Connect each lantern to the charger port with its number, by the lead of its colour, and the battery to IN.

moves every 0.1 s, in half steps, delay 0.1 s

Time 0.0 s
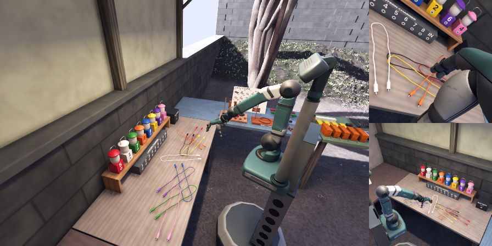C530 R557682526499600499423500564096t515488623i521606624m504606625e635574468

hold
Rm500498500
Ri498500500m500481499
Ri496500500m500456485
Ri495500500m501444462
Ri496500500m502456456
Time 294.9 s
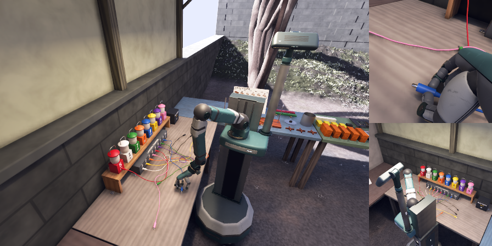C530 R495738445496585448401505516001t518535606i519558607m506545562e526605471

R459396539489530485500
R460394555489536482500t500506497
R464400570487540481500t500507497i501494497
R471408585487546481500t500508496i501492496
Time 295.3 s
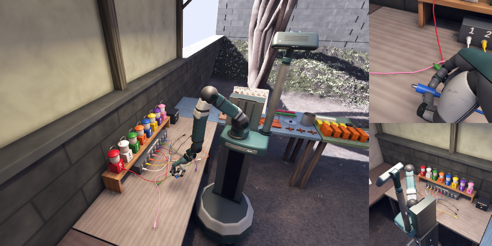C530 R487716456492581442410520540001t518535606i519558607m506545562e537584485

R476416594486548482500t501509495i502491495
R482426603486550482500t501511494i502490495
R486434611487552483500t501512493i502489494
R493444619486552485500
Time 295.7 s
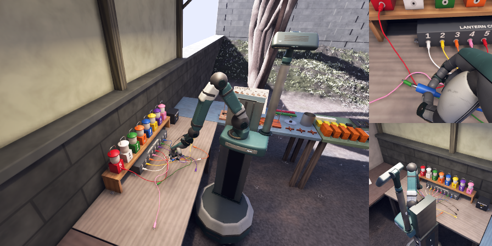C530 R483699477480576438434536566001t519535606i518557607m506545562e551571498

R499450620487552488500t501512494
R506458625487554488500
R510466629488554489500
R515472629488554489500
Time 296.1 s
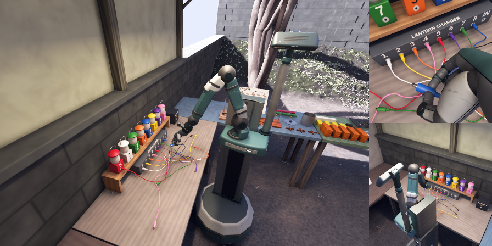C530 R483689502463572442467548581001t519536606i518558607m506545562e562565507

R516478631487556491500
R514488631485558489500
R508500632485558489500
R490518629489552492500
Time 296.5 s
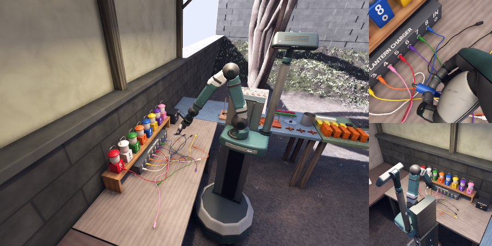C530 R485686528446570453505558581001t519536606i518558607m506545562e566564513

R470536619489542495500
R443558589492528497500
R419574560497514498500
R403578536498504499500
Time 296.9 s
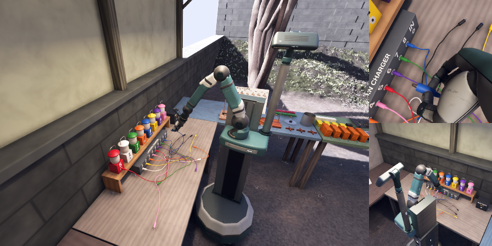C530 R474697547439569462524563574001t519536606i518558607m506545562e550573523

R395572522498498499500
R393560519
R396546521
R416530521500498503500
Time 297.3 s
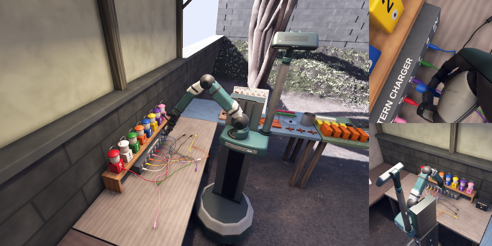C530 R451709551440569460525563573001t519536606i518558607m506545562e533589528

R438516517
R465508511
R484504505
R493502503500500500500t500510495
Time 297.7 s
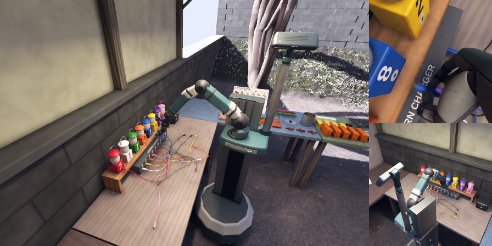C530 R443711554440569460524563574001t519536606i518558607m506545562e528595530

Rt499506497i501493496
Rt499505498i501494497
hold
hold
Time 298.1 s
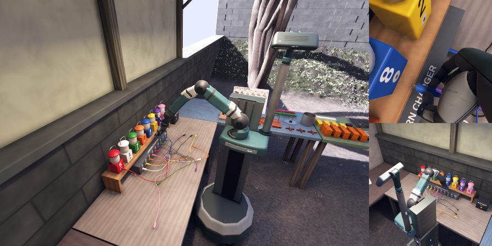C530 R442711554440569460524563574001t518535606i518558607m506545562e528595530

hold
R489500505500502500500
R480500508
R476500510498504499500
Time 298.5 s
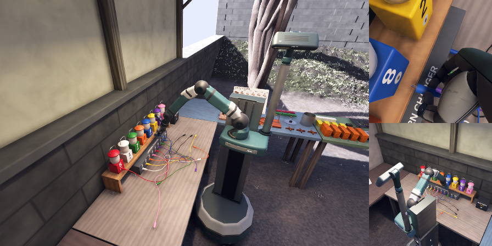C530 R440711555440569460524563573001t518535606i518558607m506545562e527596530

R476498510
R481498509
R486500505
R490502503
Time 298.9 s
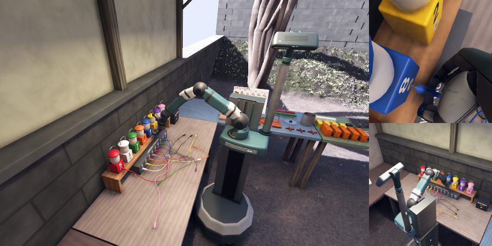C530 R436711556439569461526564573001t518535606i518558607m506545562e525599531

R490500503
Rt501506497
R494498501t502508496i501493496
Rt503509496i502491496
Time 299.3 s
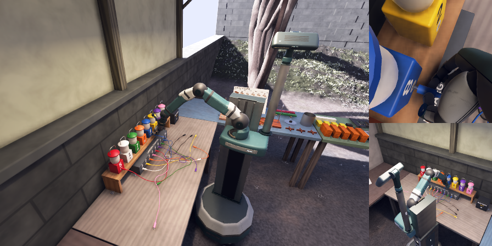C530 R435711557439569461526564573001t517535606i518558607m506545562e525600531

Rt503510495i502490495
R494498501t503514492i503487492m500499501
R489498502t504522486i504480486
R484498501t505526481i506476481
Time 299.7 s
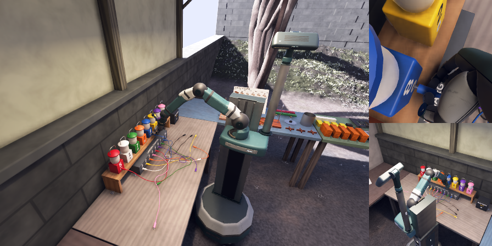C530 R435711557439569461526564573000t517536606i518558607m506545563e525600531

R482496501t505526481
R479494502t505526481i506475480
R476494502m500501500
R477496501
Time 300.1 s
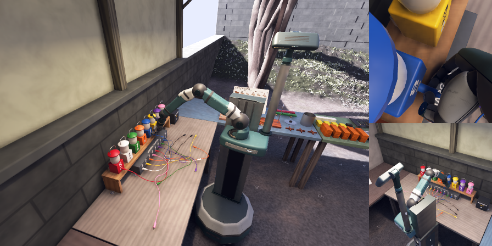C530 R433711557440569460526564572000t517537605i518558608m506545563e524601531

R477494501
hold
hold
hold
R482496501t503514492i503485491
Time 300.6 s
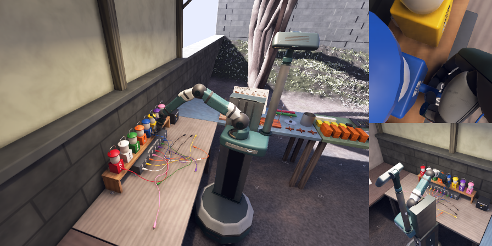C530 R433710557439569461526564572000t516538605i518559608m506545563e524602531

R484496501t501500500i500499500
R489498502t500498500i500502500
R497498500500500500500t500495502i499503500
R513496499t500492501i499505499m500499503
R528488503500502497500t501492501i499505499m500498506
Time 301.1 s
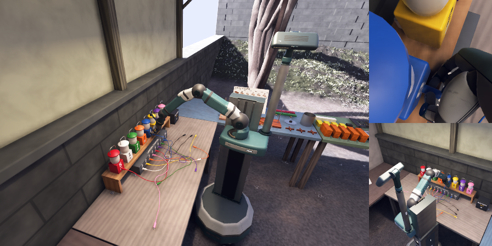C530 R432710557439569461526564572004t516535606i518562608m506545563e524601531

R542474511t502495500m500498507
R551464515502496497500i500501500m500499507
R551468508507472487500m500500505
R545478496511448478500i500499500
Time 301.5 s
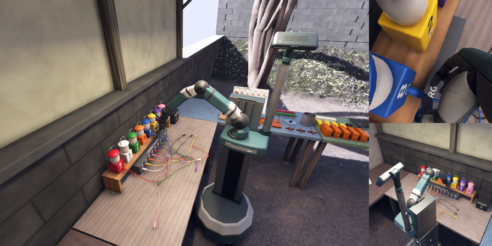C530 R441704559442571460526563574011t517529606i517566608m506543571e530593531

R531490488512432474500m500500502
R523496485510428475500
R521498485508428476500
R519498484505428476500
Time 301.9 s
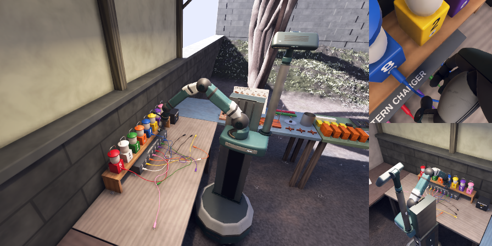C530 R449703556479582447496554584010t518529606i517565608m506543574e530593532

R517500483502426480500
R519500481501424481500
R519500481499424482500
R517498483496426482500
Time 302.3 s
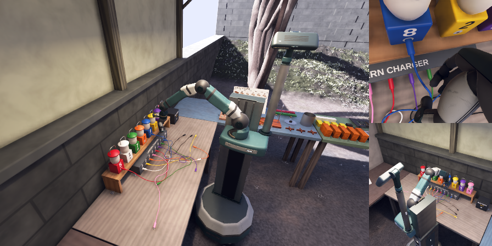C530 R455703552522583448460556573010t518529606i517565608m506543574e528597532

R517500483495426484500
R517500483492426484500
R519500481490426483500
R519500481489426485500
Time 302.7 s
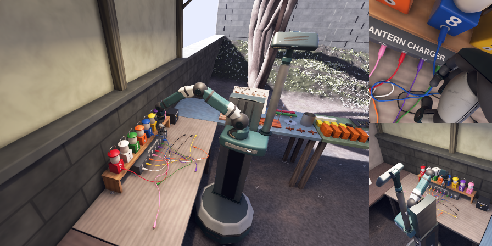C530 R460702549556576466436565541010t518529606i517565608m506543574e524602531

R517502483487432488500
R515500486488440489500
R511500491490456493500
R506500495494472495500
